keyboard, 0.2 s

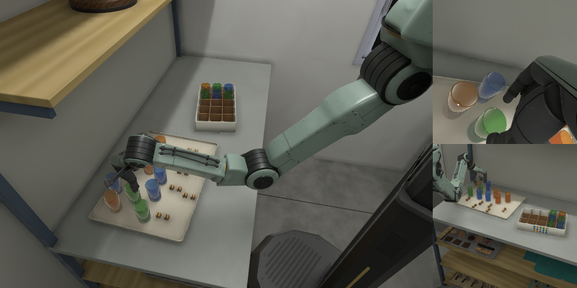R -288 703 548, -1 100 2, -68 -2 73, 37, tips 19 18 149, 20 94 150, 8 53 89, -13 49 79. Base. Camera 817, 1 69 72, 100 -1 0

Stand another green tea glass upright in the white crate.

> d1 f17 w1 x1
